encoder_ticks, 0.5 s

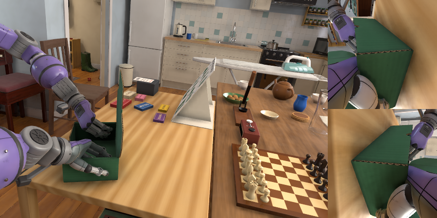R joints 64 53 -75 108 0 -26 -5, 529 -137 811, 78 -16 -60, 17 98 -4, 7, tips 12 35 123, 20 55 123, 5 58 124, -13 57 122. L joints 79 46 -89 97 22 -12 -24, 555 80 811, 79 -6 -61, 9 100 2, 4, tips 11 -34 124, 20 -52 123, 5 -53 124, -13 -53 121. Torso joints 437. Base. Camera 472 -700 1230, 33 87 -36, 94 -32 11
2777,2650,1189,3278,2047,1752,1991,7,12,35,123,20,55,123,5,58,124,-13,57,122,2947,2577,1033,3156,2299,1917,1771,4,11,-34,124,20,-52,123,5,-53,124,-13,-53,121,437,0,0,2048

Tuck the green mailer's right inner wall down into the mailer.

2787,2659,1189,3298,2058,1745,1986,0,16,61,113,20,45,119,5,53,122,-12,52,120,2959,2587,1030,3179,2303,1918,1769,0,14,-64,111,21,-44,120,4,-47,121,-12,-50,120,437,0,0,2048
